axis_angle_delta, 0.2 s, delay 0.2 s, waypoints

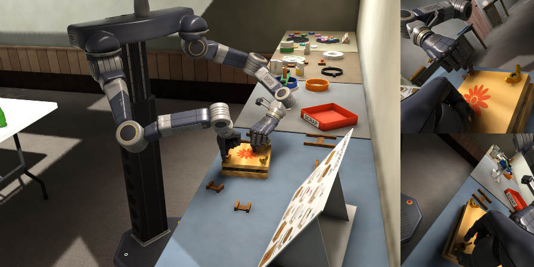R 431 46 938, 0 0 -100, -52 85 0, 11, tips 16 29 125, 15 65 126, 6 44 74, -10 40 66, -21 39 60. L 461 176 919, 1 -25 -97, -4 97 -25, 0, tips 21 -44 80, 17 -46 124, 6 -44 74, -10 -40 67, -22 -39 60. Base. Camera 1378 -848 1658, -70 57 -44, 65 76 -5

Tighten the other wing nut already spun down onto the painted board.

right position: 0.2 0.4 -1.2; rotation: -0.01 0.59 -0.81 0.2; gripper: 1.1; thumb: 0.0 0.0 0.0; index: 0.0 0.1 0.0; middle: 0.0 0.0 0.0; little: 0.1 0.0 0.0
left position: -0.1 0.1 -1.1; rotation: 0.81 -0.41 -0.42 1.0; thumb: 0.1 -0.1 0.0; index: -0.3 -0.4 0.1; middle: 0.0 0.1 0.0; ring: 0.0 0.0 0.0; little: 0.0 0.0 0.0
base: 0.0 0.0 0.0
